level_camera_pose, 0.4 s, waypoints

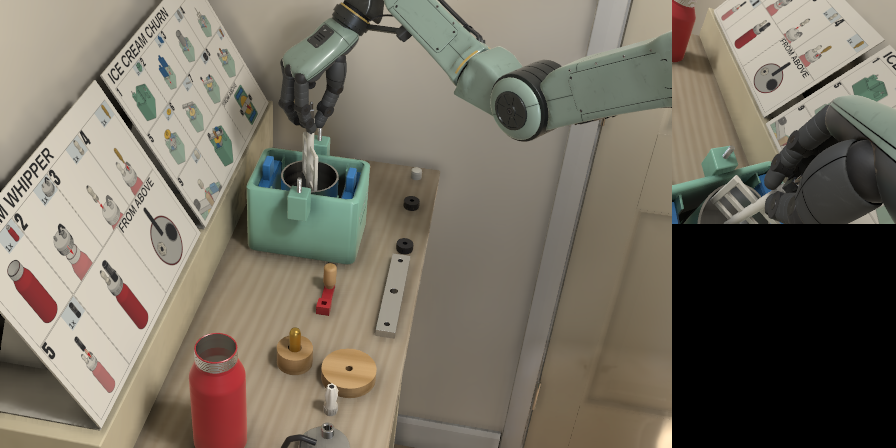R -7 820 1365, -3 100 -3, -87 -5 -50, 1, tips 20 45 148, 31 65 149, 8 66 150, -14 51 69. Camera 1068, 2 60 80, 100 -4 0
R498705591497600497413495450001t500500500i500500500m500500500r500500500

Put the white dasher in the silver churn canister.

R498718591497600497417496445000t500505499i499497499m500497498
